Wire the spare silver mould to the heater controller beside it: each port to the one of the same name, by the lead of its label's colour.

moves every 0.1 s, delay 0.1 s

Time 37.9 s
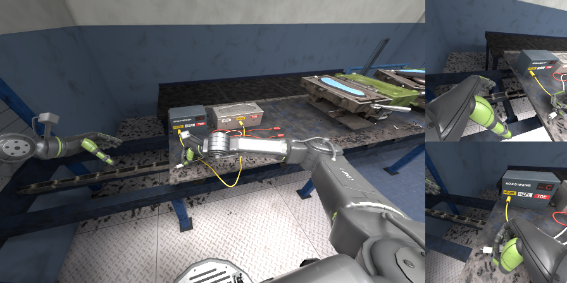C542 R469612342442580483481508598000t518539605i519550606m507544567r490541560l478540555e579577317 L412593337566574513530491405096t515512623i521394624m504394625r487393622l472396602e376583237

R504494513490526503500t501506497i501495497m500500499r500500499
R503496509493518502500t501507497
Rt500505498i500496498m500500497r500501497l501501498
Rt500501500i500499500
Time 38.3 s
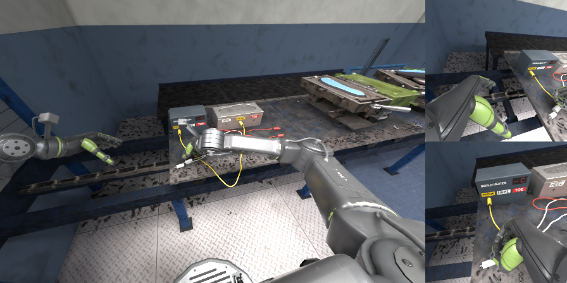C542 R470610347435576493513520597000t518539605i520550606m507544567r490541560l478540554e574578318 L412593337566574513530491405096t515512623i521394624m504394625r487393622l472396602e376583237

R501500500500500500500m500501499r500501499l501501499
Ri500499500m500500502r500500501l500500501
Rt500501499r500499502l500499502
R501500499500499500500t500500499i500501500r500500502
R501500498501496499500t500496500i499507501m499501503r500500503l501499502
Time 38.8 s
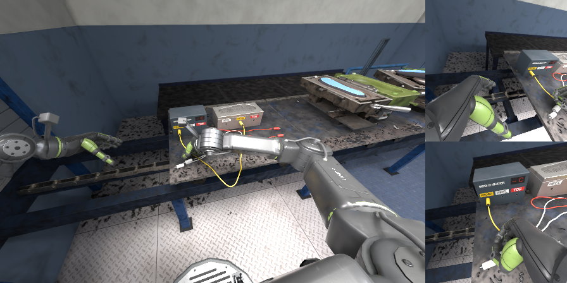C542 R470610348435576494516522596000t517539606i519551607m507544566r490542559l478540554e573578318 L412593337566574513530491405096t515512623i521394624m504394625r487393622l472396602e376583237

R501500496503492499500t500491501i498513501m499500504r500500504l501498503
R501501493505487498500t500490502i498514500r500500504l501498503
R501502491506482497500i499509500m500500502r500500502l500499503
R501501489507479496500t500497500m500500502r500500502
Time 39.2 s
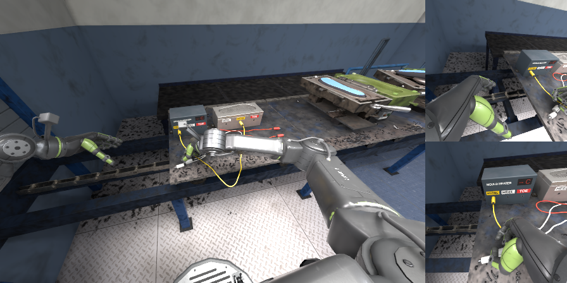C542 R470610345438578490505517598007t517531607i518562608m506544570r490541563l479538557e576578317 L412593337566574513530491405096t515512623i521394624m504394625r487393622l472396602e376583237

R501501488508477496500m500500502
R501502487508476496500t500500499m500500504l500500501
R501502488508478497500i500499500m500500502r500499501l500501501
R501501490507481497500m500500502
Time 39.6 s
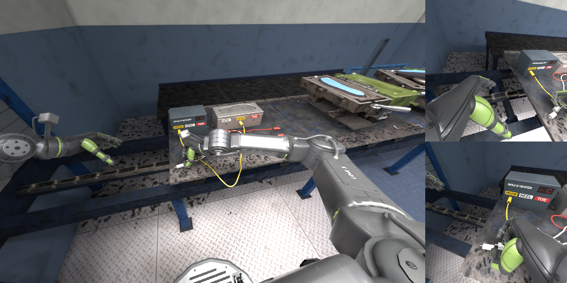C542 R471611339450584479469505595011t517528607i518566608m506544573r490541565l479538559e580575317 L412593337566574513530491405096t515512623i521394624m504394625r487393622l472396602e376583237

R500501492505485497500r500499501
R500501495503490498500
R501500497502494499500
hold
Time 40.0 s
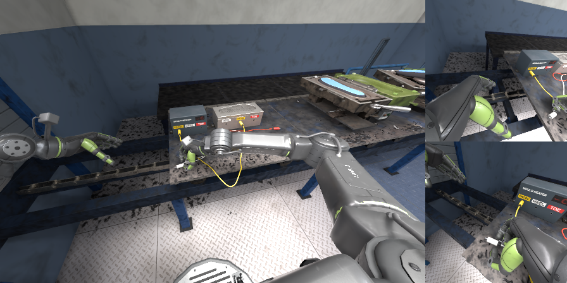C542 R471612336457587476451500587011t517528606i518565608m506543574r490540566l478539559e581573317 L412593337566574513530491405096t515512623i521394624m504394625r487393622l472396602e376583237

hold
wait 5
R500500499
hold
hold
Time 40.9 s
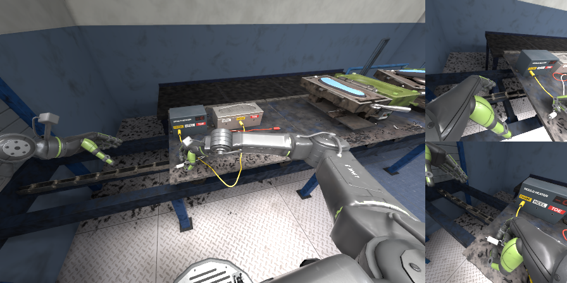C542 R471612335458587476450500586011t517528606i518565608m506543574r490540566l478539559e581572317 L412593337566574513530491405096t515512623i521394624m504394625r487393622l472396602e376583237

hold
R499503502
R496506504
R494509506500499501500
R494511506
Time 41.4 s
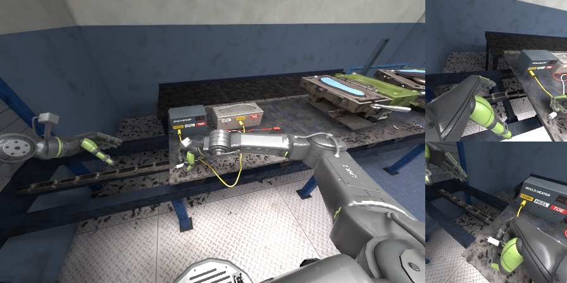C542 R469614336458587476449499586011t517528606i518565608m506543574r490540566l478539559e580573317 L412593337566574513530491405096t515512623i521394624m504394625r487393622l472396602e376583237

R496512504
R499510502
R501510500
R501511499r500500502
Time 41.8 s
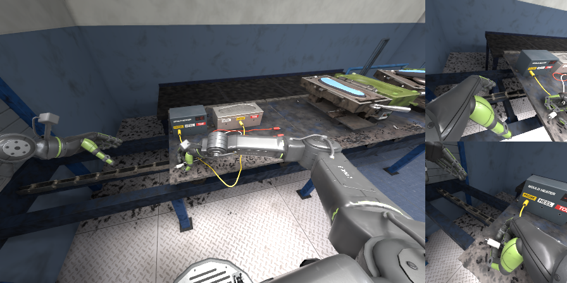C542 R467617338457587476449498586011t517528606i518565608m506543574r490540564l478539559e578575318 L412593337566574514530491405096t515512623i521394624m504394625r487393622l472396602e376583237

Rr500500503
hold
R502510498r500500504
hold
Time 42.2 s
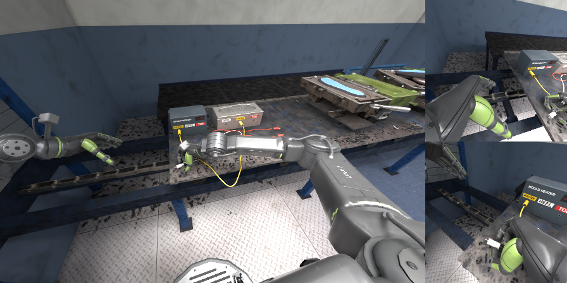C542 R467617339458588477449497586011t517528606i518565608m506543574r490540563l478539559e577575318 L412593337566574514530491405096t515512623i521394624m504394625r487393622l472396602e376583237

Rr499500505
Rr499500505
Rr499500506
R501508499r500501506
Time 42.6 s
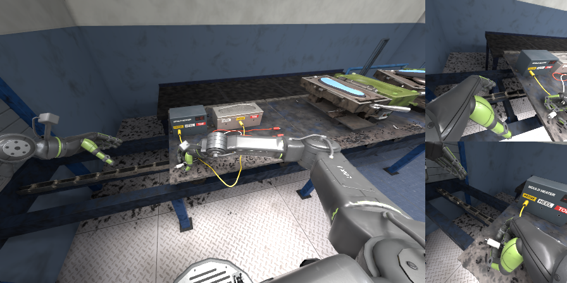C542 R467617339458588478449497586011t517528606i518565608m506543574r490540565l478539559e577575318 L412593337566574514530491405096t515512623i521394624m504394625r487393622l472396602e376583237

R501505499
R502503497
R503501495
R504501492
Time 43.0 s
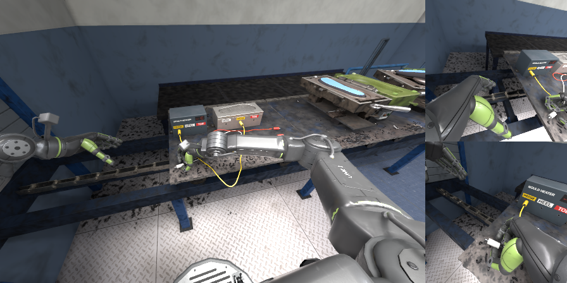C542 R467617338458588477449498586011t517528606i518565608m506543574r490540568l478539559e577575318 L412593337566574514530491405096t515512623i521394624m504394625r487393622l472396602e376583237

R506502489
R507503487
R506503487r501500500
R505501489
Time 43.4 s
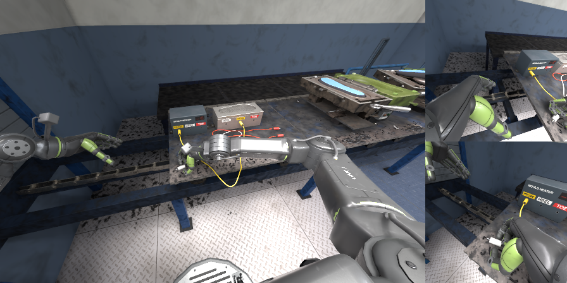C542 R469616334457587476449498586011t517528606i518565608m506543574r490541569l478539559e580575317 L412593337566574514530491405096t515512623i521394624m504394625r487393622l472396602e376583237

R505498493
R507494501498501500500r500500499
R510490510499503501500r500500498
R515491518499505501500r499500497
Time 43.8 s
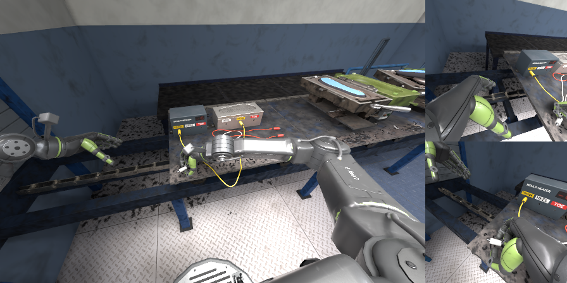C542 R472614332457587476450499587011t517528606i518565608m506543574r491541569l478539559e582575316 L412593337566574513530491405096t515512623i521394624m504394625r487393622l472396602e376583237

R519494523499506501500
R518497521500505501500
R513498515500504501500
R507499508
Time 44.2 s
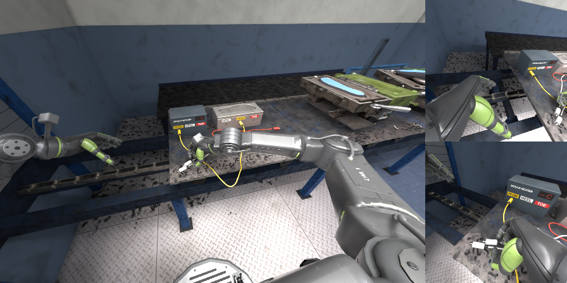C542 R479612341454586479457499590011t517528606i518565608m506543574r490541566l478539559e587573314 L412593337566574513530491405096t515512623i521394624m504394625r487393622l472396602e376583237

hold
hold
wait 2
R496503501499495501500
R491507502499490502500
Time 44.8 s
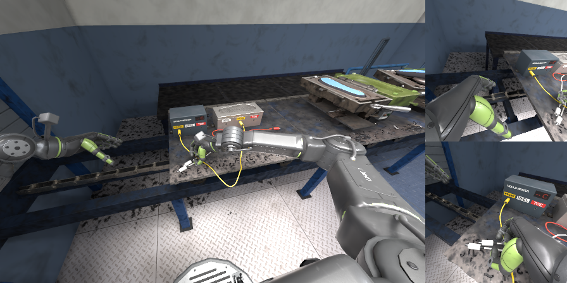C542 R480612342454586479458499591011t517528606i518565608m506543574r490541566l478539559e588572314 L412593337566574513530491405096t515512623i521394624m504394625r487393622l472396602e376583237

R488510502499489502500
R489511503499490501500
R492509504e489499505
R495506506500500501500
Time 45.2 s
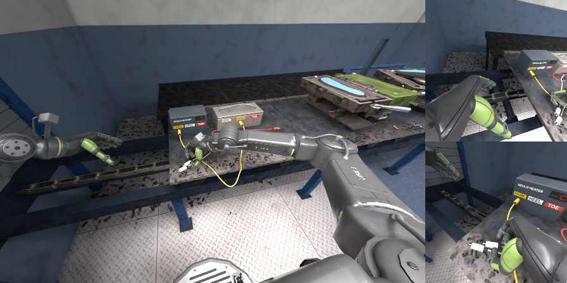C542 R475616343456585471445500583011t517528606i518565608m506543574r490541566l478539559e584573315 L412593337566574513530491405096t515512623i521394624m504394625r487393622l472396602e376583237

R496504506500503501500
R497503506500504500500
R498504504t500501500
R499505502
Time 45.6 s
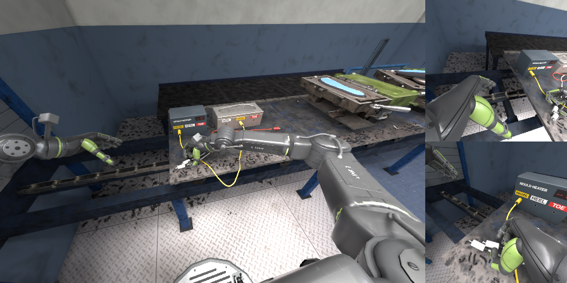C542 R473618345455585472446500584011t518528606i518565608m506543574r490541566l478539559e582574316 L412593337566574514530491405096t515512623i521394624m504394625r487393622l472396602e376583237

R501505501
hold
Rr501499500
Rt498501501
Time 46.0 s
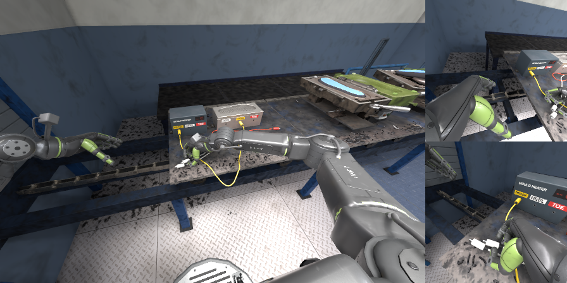C542 R472618346454585472447499585011t519529606i518565608m506543574r490541566l478539559e581574317 L412593337566574514530491405096t515512623i521394624m504394625r487393622l472396602e376583237

hold
hold
Rt497501501
hold
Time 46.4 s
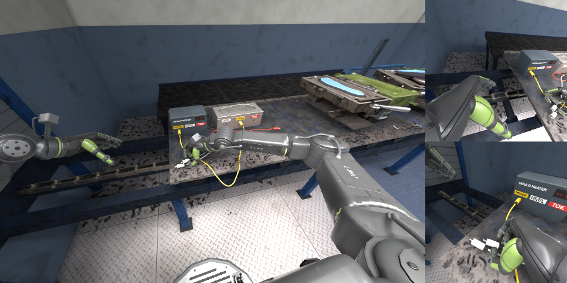C542 R472618346454585472447499585011t519529606i518565608m506543574r491540566l478539559e581574317 L412593337566574514530491405096t515512623i521394624m504394625r487393622l472396602e376583237

R501504500t498500501i500495500r499501500
R501504499t499500500
Ri501495500
R501504499i501495500
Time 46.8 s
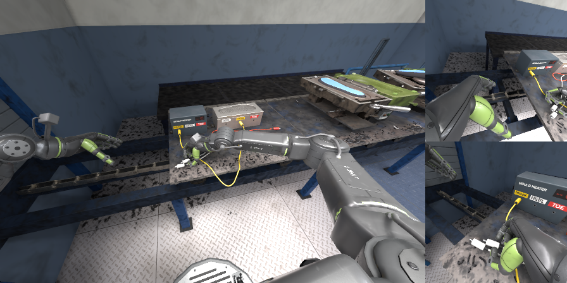C542 R472618346454585472447499585009t518529606i518562608m506543574r490540566l478539559e581574317 L412593337566574514530491405096t515512623i521394624m504394625r487393622l472396602e376583237

R501502499i501495500
R501501499i500495500
R501497500499501500500i500495500
R501492501499503501500i500495499
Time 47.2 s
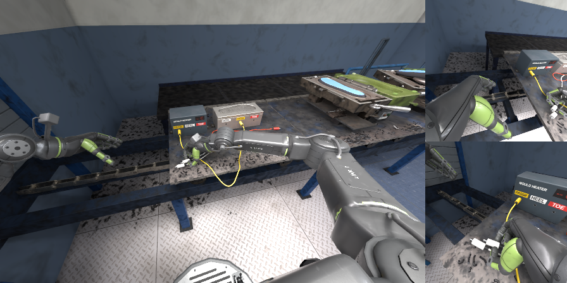C542 R472618345455585472447500585006t518529605i519557608m506544574r490540566l478539559e582574316 L412593337566574514530491405096t515512623i521394624m504394625r487393622l472396602e376583237

R502488503498507501500t500502500i501497498
R502487504496512501500t500507498i501494496m500500497r500500498l501500498
R502489506494516502500t501512496i502492495r500500497
R502492508492521502500t500504501i500497501m500500501r500500501l500500501
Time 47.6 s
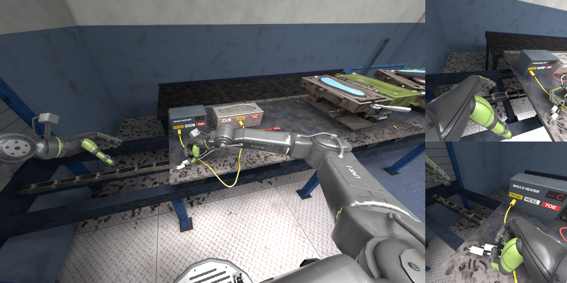C542 R473614346451583474456503590002t518531606i519552607m506543574r490540566l479539559e582573316 L412593337566574513530491405096t515512623i521394624m504394625r487393622l472396602e376583237

R502494508491524502500t500503502i500499502r500500502
R502495508491525502500t500502502i499499501
R502495509491526502500t500504501i499502501
R502495508491526502500t500505500
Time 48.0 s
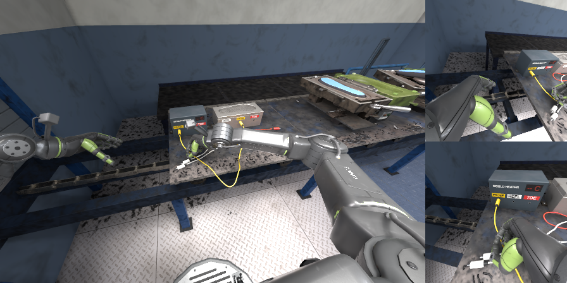C542 R473611350441579482488514598000t518536607i520549607m506543574r490540566l478539560e580574317 L412593337566574513530491405096t515512623i521394624m504394625r487393622l472396602e376583237

R502495508491525501500t500506499
R502495508491525501500t500502498i500498499m500500499r500500499l501500499
R501495508492524502500t501502498i501497498m500500497r500500497l501500498
R501495507493522502500l501500497
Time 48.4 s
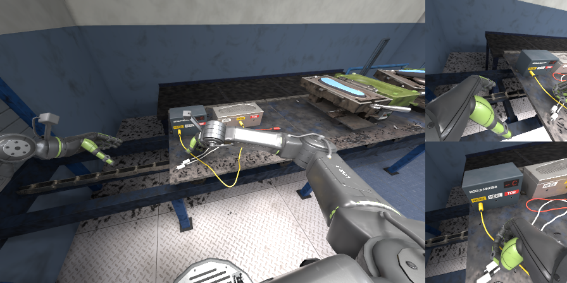C542 R473609354435576495525528593000t517540607i519552608m506544574r490540566l478539560e574575318 L412593337566574513530491405096t515512623i521394624m504394625r487393622l472396602e376583237

R501496505494516501500m500500497r500500497
R501497503496511501500t500502499i500498499m500500497r500500497l500500498
R501499502498506501500m500500497r500501498l500501498
R501500501499502500500r500501498
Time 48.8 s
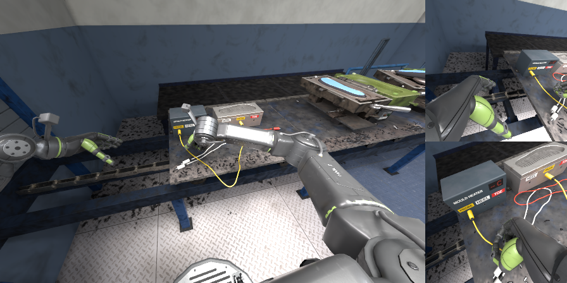C542 R473607357433574505547536581000t518539607i520551608m506544571r490540563l479540557e568575320 L412593337566574513530491405096t515512623i521394624m504394625r487393622l472396602e376583237

hold
Rm500500499
hold
hold
R501499499501498499500t500500499i500500499
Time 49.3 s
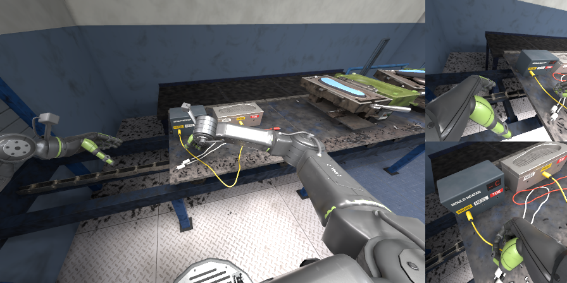C542 R473607357433574506548537579000t517539607i519551608m506544568r490541561l479541555e568575320 L412593337566574513530491405096t515512623i521394624m504394625r487393622l472396602e376583237

R500498497502494497500t500496499i499506500m500500502r500500502l500500501
R500497494504489495500t500491501i498513500m500500505r500499504l501498503
R499497491505485493500t500490501i498514501m500500505r500499505l500499504
R499496488506481490500m500499503r500499503l500499503
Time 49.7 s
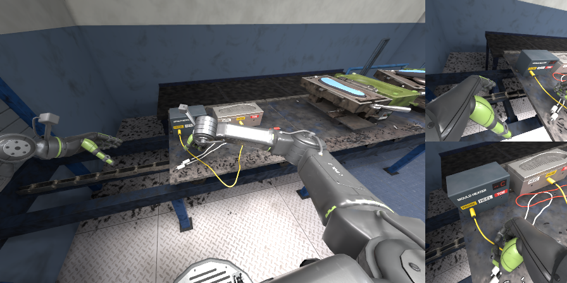C542 R473607355437578502540531586003t517534606i518559607m506544571r490540564l479539557e568574320 L412593337566574513530491405096t515512623i521394624m504394625r487393622l472396602e376583237

R498496486507478489500t500497499m500500502r500500502
R498496486507477489500
R498496486508477488500i500499500
R498495486508477488500
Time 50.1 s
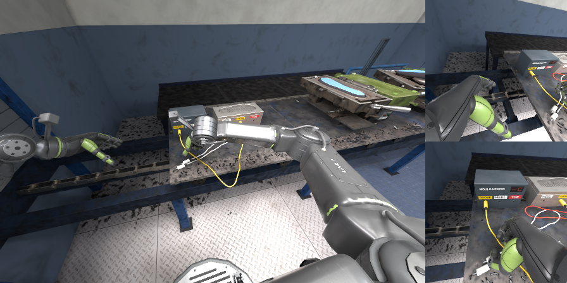C542 R473606349452588492514516598011t517529606i517566608m506543574r490540566l478539559e569570321 L412593337566574513530491405096t515512623i521394624m504394625r487393622l472396602e376583237

R497496485507477489500
R497496485507477489500
R498497485508477489500
R498501485507478489500
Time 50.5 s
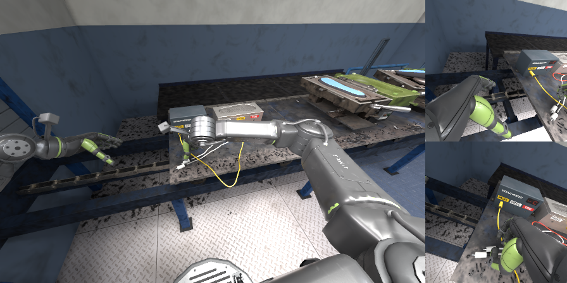C542 R472604342472595490481504598010t517529606i517565608m506543574r490540566l478539559e568565322 L412593337566574513530491405096t515512623i521394624m504394625r487393622l472396602e376583237

R498506486507478489500
R498512488506481491500
R499516490505485493500
R499515493503490495500
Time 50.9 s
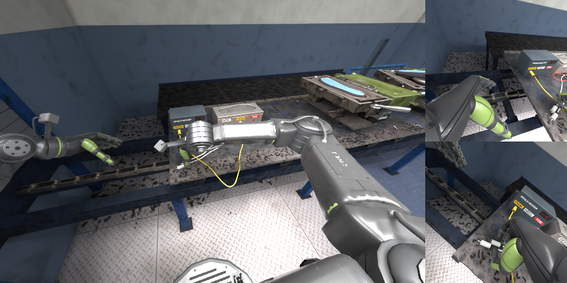C542 R472608337489599495453500588010t517529606i517565608m506543574r490540566l478539559e567562323 L412593337566574513530491405096t515512623i521394624m504394625r487393622l472396602e376583237

R500510496502494497500
R501505498
R501501499
hold
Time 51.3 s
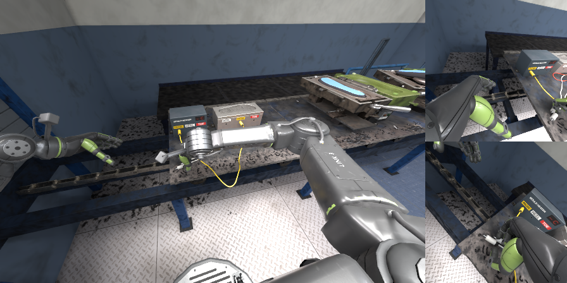C542 R471612335493600497446499584010t517529606i517565608m506543574r490540566l478539559e566563323 L412593337566574513530491405096t515512623i521394624m504394625r487393622l472396602e376583237

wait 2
R498503501500500499500
R495506502501500498500
R492509503502501497500
R492511503502501497500
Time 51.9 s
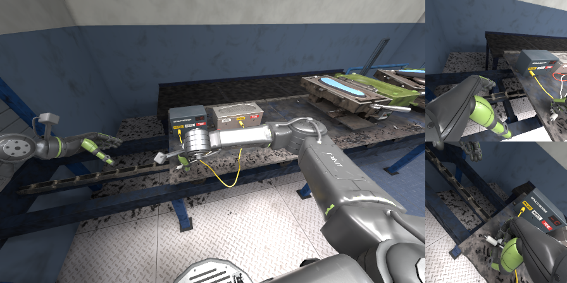C542 R470613335495600497446500584010t517529606i517565608m506543574r490540566l478539559e564564323 L412593337566574513530491405096t515512623i521394624m504394625r487393622l472396602e376583237

R495512502501501498500
R499510501
R500507500
R501505500t500504501i501494500
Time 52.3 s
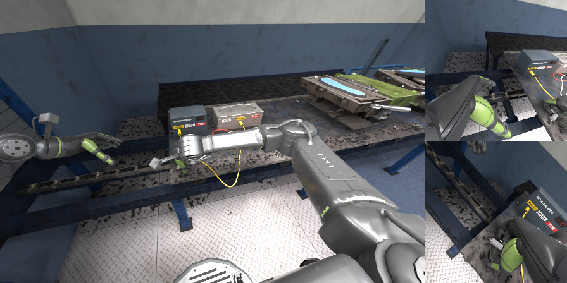C542 R468618336498600499447500585010t517529606i517565608m506543574r490540566l478539559e560565323 L412593337566574513530491405096t515512623i521394624m504394625r487393622l472396602e377583237

hold
Rt500504500
Rt500503500i500495500
R501503500i500495500
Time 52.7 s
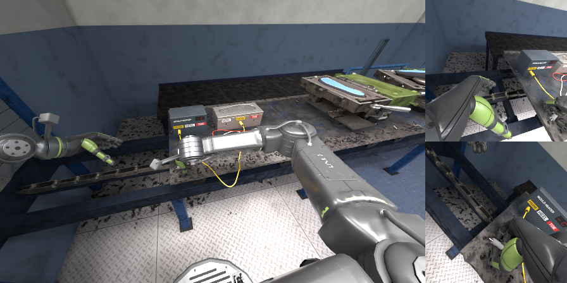C542 R468619337497600499448499585005t517532607i518560608m506543574r490540566l478539559e560566323 L412593337566574514530491405096t515512623i521394624m504394625r487393622l472396602e376583237

Rt500499499i500499499
Rt501504497i501496497m500500498r500501498l501500499
Rt501508495i501492495m500500497r500500497l501500497
Rt501509496m500500497
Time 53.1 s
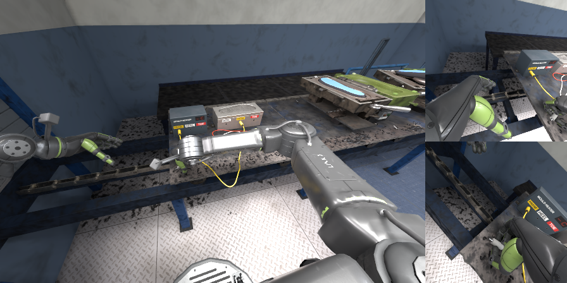C542 R467619337497600499448499585004t517532606i518558607m506543574r490540566l478539559e560566323 L412593337566574513530491405096t515512623i521394624m504394625r487393622l472396602e376583237

Rt501509496i502491496m500500497r500500497
Ri502490497m500500497r500500497l501500498
R501500499m500500497r500500497l501501498
R501497498m500500497r500500497l500501498
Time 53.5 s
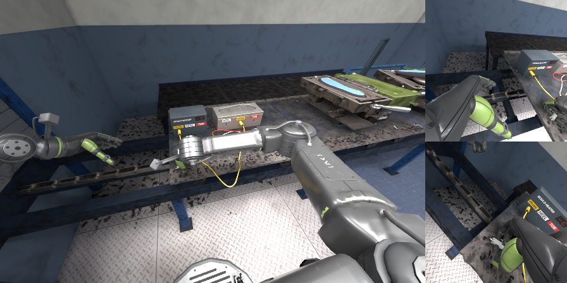C542 R468619337497600499448499585001t518534605i519558606m507544570r490540562l479539556e560566323 L412593337566574513530491405096t515512623i521394624m504394625r487393622l472396602e376583237

R501491499i501490495m500500497r500500497l500500498
R500485501500501500500m500500497l500500498
R500484504500506500500m500500497r500501497l500501498
R499487508500512500500
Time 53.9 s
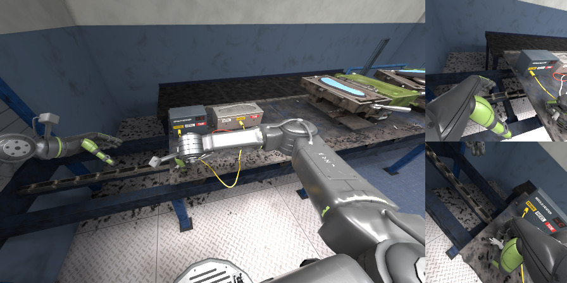C542 R468616337498600499448500585001t518535605i519557608m507544566r491540559l479540553e560564323 L412593337566574513530491405096t515512623i521394624m504394625r487393622l472396602e376583237

R498493513500518500500
R497498516500523500500i502490494m500501498r499501499l500501499
R496500518500525500500
R497500518500525499500
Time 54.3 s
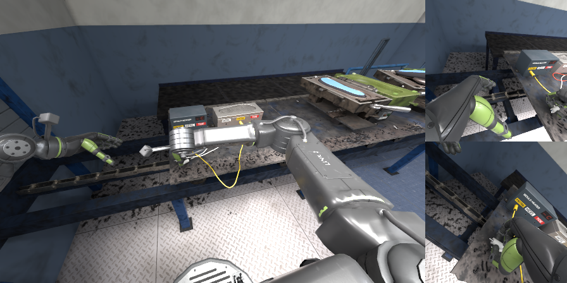C542 R466613342497600499471500596001t518535605i519557608m507544564r490541557l479541552e553563324 L412593337566574513530491405096t515512623i521394624m504394625r487393622l472396602e376583237

R497500518501526499500t501508497r500502499
R497501517501525500500
R498503514500520500500
R499506510500514500500
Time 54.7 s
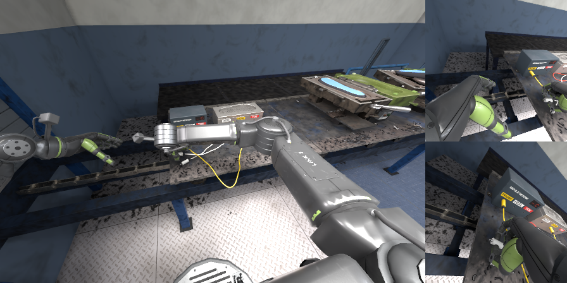C542 R465613350498600500510500600001t517535605i520557608m507545562r490543556l478542551e541563323 L412593337566574513530491405096t515512623i521394624m504394625r487393622l472396602e377583237

R499509506501508500500
R500511502501503500500
R501509500t501510495i500488494
R502506500
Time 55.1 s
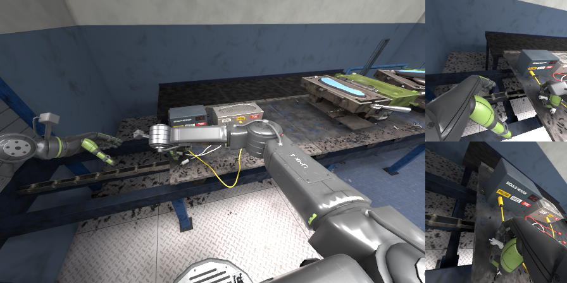C542 R464617353498600500524500597001t517535606i520557608m507545562r490543556l478542551e537565322 L412593337566574513530491405096t515512623i521394624m504394625r487393622l472396602e377583237

hold
hold
hold
hold
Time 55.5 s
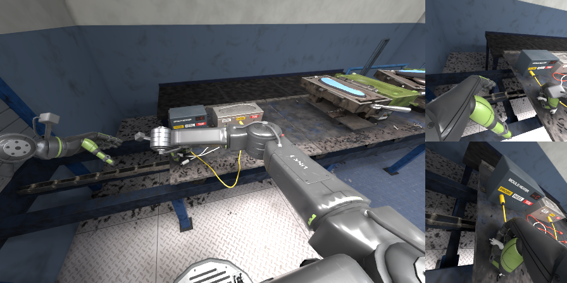C542 R464619353498600501523500597001t517535606i518557608m507545562r490543556l478542551e537566321 L412593337566574513530491405096t515512623i521394624m504394625r487393622l472396602e377583237

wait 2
Rt502511495
Rt501507497i501493495m500500503r500499502l500500501
Rt501500499i500501498m500499506r500499503l501498505
Rt500495501i499506499m500497509r500498508
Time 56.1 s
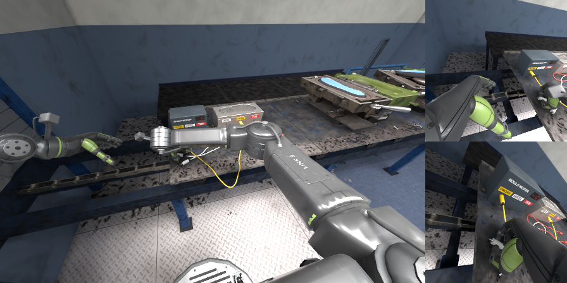C542 R464619353498600501523500597001t517535606i518558608m507544564r490542557l478542552e537566321 L412593337566574513530491405096t515512623i521394624m504394625r487393622l472396602e377583237

Rt500494502i499507500m500499508r500499505l501498506
Ri499506500m500500503l500499504
Rt500498500i500503500m500501503r500500502
Rt500500499l500500502
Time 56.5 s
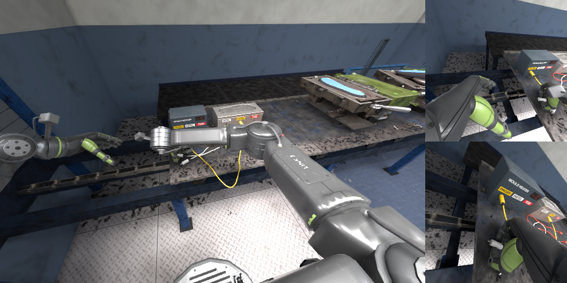C542 R464619353498600501523500597009t517529607i518564608m507543572r490541563l479539558e537566321 L412593337566574513530491405096t515512623i521394624m504394625r487393622l472396602e377583237

R501500500500500501500t500501499r500500502
R502500499501500505500r500500502
R503500499502500511500i500499500
R505500499504500518500r500499501
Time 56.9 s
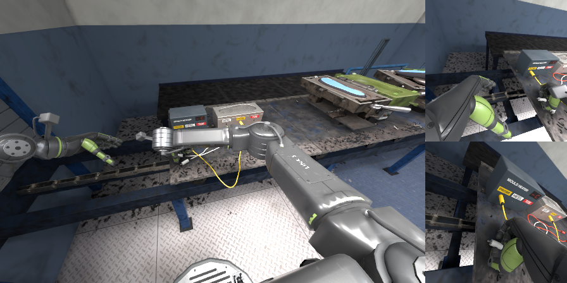C542 R464619353493600502523500597010t517529606i518565608m507543574r490541565l479539560e539566322 L412593337566574513530491405096t515512623i521394624m504394625r487393622l472396602e377583237

R507500499506500522500
R507500498506500524500
R506501498506500524500
R505501498505500520500e529519494
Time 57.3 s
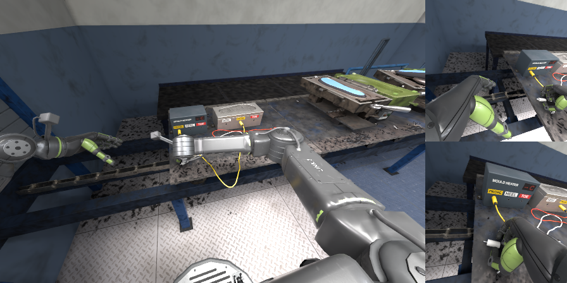C542 R465619353465593508523500597009t517530606i518564608m507543574r490540566l479539560e554571322 L412593337566574513530491405096t515512623i521394624m504394625r487393622l472396602e376583237

R504500499503500514500e520516494
R503500499501500508500
R502502500
hold
